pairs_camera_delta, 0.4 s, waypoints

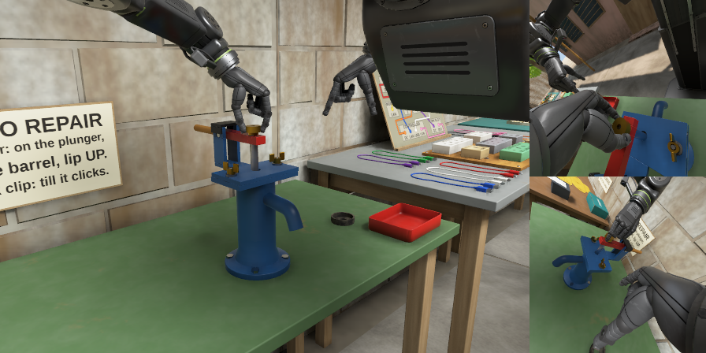R 178 -138 854, 2 96 27, -99 -2 13, 60, tips 12 -10 103, 13 88 104, 5 36 62, -8 34 55, -18 33 50. L -23 -96 789, 1 96 28, -100 2 -2, 13, tips 13 -22 104, 12 -57 105, 6 -37 53, -9 -36 47, -18 -36 43. Base. Camera 414, -2 -96 -27

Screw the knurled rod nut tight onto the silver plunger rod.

R: position x=+0 y=+0 z=+0 rotation rx=+0.0 ry=-0.8 rz=-0.3 grip=+1 thumb thumb_x=+0 thumb_y=+0 thumb_z=+0 index index_x=+0 index_y=+0 index_z=+0 middle middle_x=+0 middle_y=+0 middle_z=+0 ring ring_x=+0 ring_y=+1 ring_z=-2 little little_x=-1 little_y=+0 little_z=-1 | L: rotation rx=+0.0 ry=+7.6 rz=+1.5 grip=+1 thumb thumb_x=+0 thumb_y=+1 thumb_z=+0 index index_x=+0 index_y=-1 index_z=+0 middle middle_x=+0 middle_y=+0 middle_z=+0 ring ring_x=+0 ring_y=+0 ring_z=+0 little little_x=+0 little_y=+0 little_z=+0 | base forward=+0 left=+0 turn_left=+0.0
